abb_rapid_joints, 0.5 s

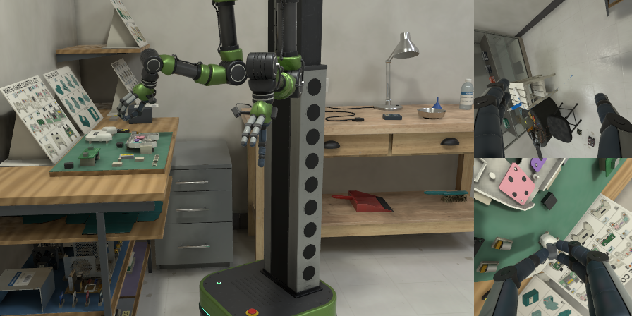R joints 1 -14 120 -23 -103 -18, 459 -292 125, 65 -17 -74, 74 38 56, 11, tips 0 -15 145, 12 13 147, -12 13 147. L joints 43 -13 123 -1 -114 -1, 346 470 130, 43 40 -81, -60 -54 -59, 126, tips 0 75 145, 12 -74 147, -12 -74 147. Torso joints 751. Base. Camera 1059 1621 474, -48 -84 -26, -87 50 -1
T_ROB_R: MoveAbsJ [1.3,-14.1,120.3,-22.7,-103.2,-17.9], vmax, fine, tool0;
T_ROB_R: g_MoveTo 10.9;
T_ROB_R: Set_thumb [0.0,-15.0,145.5];
T_ROB_R: Set_index [11.5,12.8,146.8];
T_ROB_R: Set_middle [-11.5,13.3,146.9];
T_ROB_L: MoveAbsJ [43.1,-12.6,123.0,-0.7,-114.3,-1.1], vmax, fine, tool0;
T_ROB_L: g_MoveTo 126.1;
T_ROB_L: Set_thumb [0.0,75.2,145.4];
T_ROB_L: Set_index [11.5,-74.1,146.5];
T_ROB_L: Set_middle [-11.5,-74.1,146.5];
Set_torso [750.8];
Set_base [0.0,0.0,0.0];

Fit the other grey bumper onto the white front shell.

T_ROB_R: MoveAbsJ [-7.0,-14.6,118.6,-43.7,-93.0,-58.2], vmax, fine, tool0;
T_ROB_R: g_MoveTo 0.0;
T_ROB_R: Set_thumb [0.0,-9.7,143.6];
T_ROB_R: Set_index [11.5,9.3,145.5];
T_ROB_R: Set_middle [-11.5,10.1,145.5];
Set_base [0.0,0.2,0.0];
